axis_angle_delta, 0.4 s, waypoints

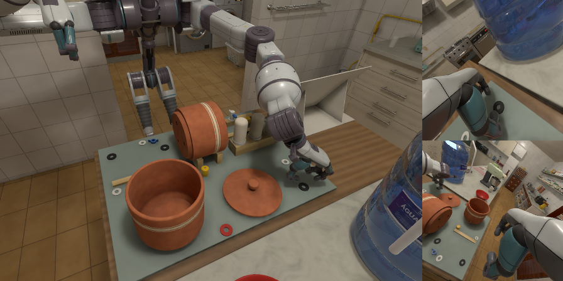R 535 -334 400, 1 -1 -100, 100 0 1, 29, tips 24 24 133, 25 92 135, 9 54 93. L 990 257 46, 0 0 -100, -38 -92 0, 28, tips 24 -24 133, 25 -92 135, 9 -54 93. Base. Camera 1314 -276 656, -68 35 -64, 44 90 2

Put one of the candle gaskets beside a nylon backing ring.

right position: 0.0 0.0 0.0; gripper: 2.9; thumb: 0.0 0.0 0.0; index: 0.0 0.0 -0.1; middle: 0.0 0.0 0.0
left position: 0.3 -0.3 -3.4; gripper: 2.9; thumb: 0.0 0.1 0.0; index: 0.0 0.1 0.0; middle: 0.0 0.0 0.0
